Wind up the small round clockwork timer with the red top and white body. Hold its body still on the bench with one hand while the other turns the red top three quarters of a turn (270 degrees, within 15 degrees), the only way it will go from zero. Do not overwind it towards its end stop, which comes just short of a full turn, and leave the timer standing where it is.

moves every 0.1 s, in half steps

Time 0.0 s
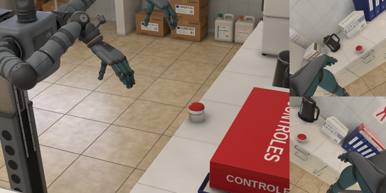C528 R469672605500600500590500457096t515488623i521606624m504606625r487607622l472604602e403650570 L507664711500600500410500543096t515512623i521394624m504394625r487393622l472396602e440638767

R497500499 L497498499
R497504499 L497504499
R497518499e501520502 L496518500e502516499
R497536499e500536500 L495536499e502534499
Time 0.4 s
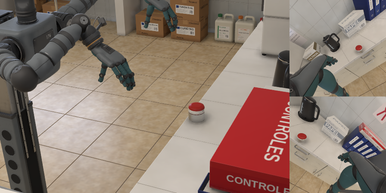C528 R469675605500600500590500457096t515488623i521606624m504606625r487607622l472604602e403652570 L507668711500600500410500543096t515512623i521394624m504394625r487393622l472396602e440639767

R497546499e500546500 L496546498e502542499
R496546498e500546500 L497546499e502542499
R495544499e500544500 L496544500e502540499
R496538500e501540502 L496536500e501534497
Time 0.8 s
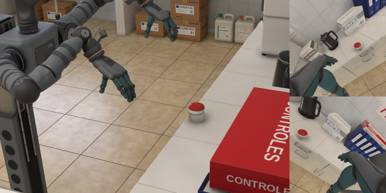C528 R469686605500600500590500457096t515488623i521606624m504606625r487607622l472604602e403662569 L507678711500600500410500543096t515512623i521394624m504394625r487393622l472396602e440650767

R497528499e504536502 L496526500e500528496
Re504522502 L497512499
R497500499
hold
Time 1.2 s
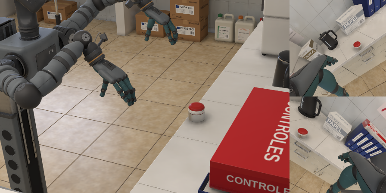C528 R469688605500600500590500457096t515488623i521606624m504606625r487607622l472604602e403666570 L507680711500600500410500543096t515512623i521394624m504394625r487393622l472396602e440654767

hold
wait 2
Ri499500500m500495500r500499500
Ri497500500m500471496r500482501l500495503
Ri495500500m501447477r501452490l503467506
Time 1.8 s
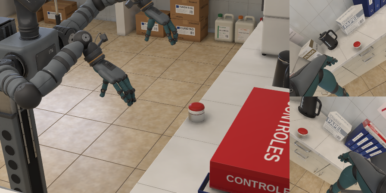C528 R469688605500600500590500457096t515488623i520606624m504597625r487602622l472603603e403666570 L507681711500600500410500543096t515512623i521394624m504394625r487393622l472396602e440654767

Ri495500500m502447460r502438461l507440489
Rm502469455r502456449l507443460
Rm501489471r501482461l502470455
Rm500499489r501498481l500495471
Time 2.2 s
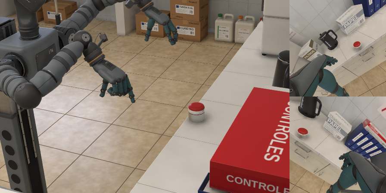C528 R469688605500600500590500457072t515488623i515605624m506544578r489540574l478538572e403666570 L507681711500600500410500543096t515512623i521394624m504394625r487393622l472396602e440654767

Rm500499497l501501489
Rr500500495l501500495
Rl501500497
hold
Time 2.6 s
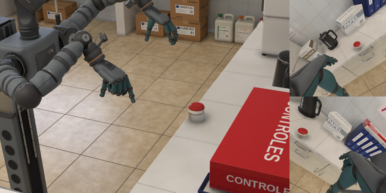C528 R469688605500600500590500457072t515488623i515605624m506543575r490540566l479539560e403666570 L507681711500600500410500543096t515512623i521394624m504394625r487393622l472396602e440654767

Li499500500m500504500
Li498500500m500524497r500516501l500505502
Li496500500m501550480r500543492l502529507
Li495500500m502555456r502562465l506558491
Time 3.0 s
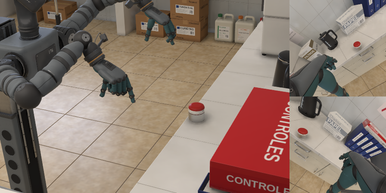C528 R469688605500600500590500457072t515488623i515605624m506543575r490540566l479539560e403666570 L507681711500600500410500543083t515512623i518395624m505433614r487425619l473415608e440654767

Lm502534457r503548448l507558463
Lm501512473l505533455
Lm500503492l501507467
Lm500501495r500500495l500500489
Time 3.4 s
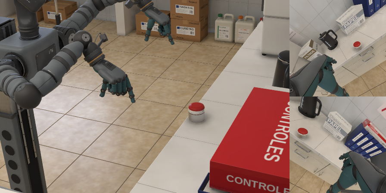C528 R469688605500600500590500457072t515488623i515605624m506543575r490540566l479539560e403666570 L507681711500600500410500543071t515512623i515396624m506456578r490461570l478461563e440654767

Lr500499495l500500495
hold
Lr500500498
Lr500500499
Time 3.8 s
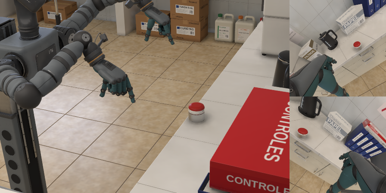C528 R469688605500600500590500457072t515488623i515605624m506543575r490540566l479539560e403666570 L507681711500600500410500543071t515512623i515396624m506456575r490460566l478461560e440654767

Le496486498
Le491476496
R500502500502500499500t500504501i500491502 L493502504500498500500t500496501i500504501
R512508504507502496500t500509502i500490502 L490514522500492500500t500491501i500509501
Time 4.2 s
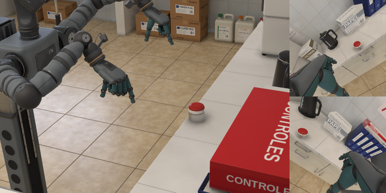C528 R469689605500600501590500457067t515490624i515600625m506543575r490540566l479539560e403666570 L506681712500600500409500541067t515510624i515400626m506456575r490460566l478461560e438652767

R522514510511504491500t500511501i500491501 L487528541500488500500t500489501i500511500
R529520513513504490500t500506500i500496500 L485540549500486500500t500494500
R533520515514504489500t500503500 L485546549502484499500t500495500i500502498e526644496
R537522515516506488500t500503500i500495500m500500499 L490556541502480499500t500496500e518632484
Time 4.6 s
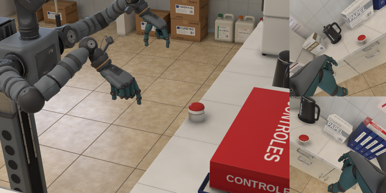C528 R477693609508599511589498454055t515498624i515594625m506543575r490540566l479539560e405671571 L505690723501600499405501530053t515501624i515409625m506456575r490460566l478461560e441676769

R541526517518506487500t500501500i500499500 L499574529501476502500e503600482
R540526520520506486500i500501500 L509572504503476501500e501560486
R537524519518506487500 L520552471503480501500e509504495
R533520515516504488500m500500501 L523534453500482500500e527482486
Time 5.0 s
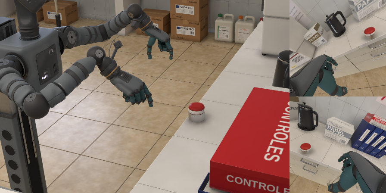C528 R487699614518595524586497450054t515500624i515594625m506543574r490540566l479539560e408677572 L508704721500600500401500514051t515498624i515409625m506456575r490460566l478461560e442690766

R530518515514504489500 L523526449500482500500e538492475
R527516514513504490500 L524518446500484500500e546510463
R525518515513504490500 L522512447500484500500
R529518517514506489500 L522512440499484498500
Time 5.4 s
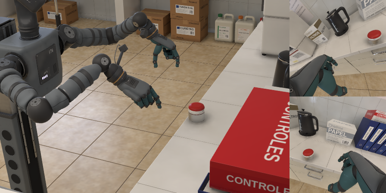C528 R494703617526591533584496447054t515500624i515594625m506543575r490540566l479539560e409681574 L514708709500600500400500501051t515498624i515409625m506456575r490460566l478461560e452691758

R537522522516506488500 L530512426501480497500
R543526525518506484500 L536508413502478499500
R546528526520506483500 L536506406500476500500
R544528527521506485500 L535504407500476500500
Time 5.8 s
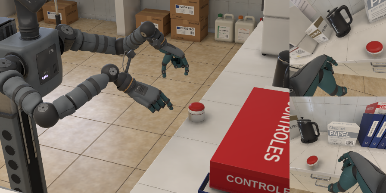C528 R505708623537582544581495442054t515500624i515594625m506543575r490540566l479539560e412688579 L523710690500600500401500484051t515498624i515409625m506456575r490460566l478461560e465696737

R544528527521508485500 L533502408499476498500
R544528527520508483500 L534500409501476497500
R545528529520506483500 L534500409502474499500
R543526528521506485500 L534498409499476498500
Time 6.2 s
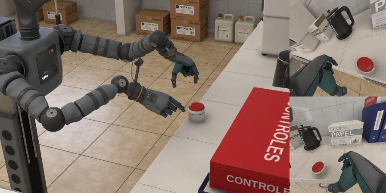C528 R516714630548569554578495437054t515500624i515594625m506543575r490540566l479539560e416696585 L531710669500600501406500465051t515498624i515409625m506456575r490460566l478461560e472693713

R540524527520506486500 L532498413499478498500
R536522525518506487500 L528498422499478498500
R532520523514506489500 L524498434499482498500
R525516518513506490500 L519500446499486498500
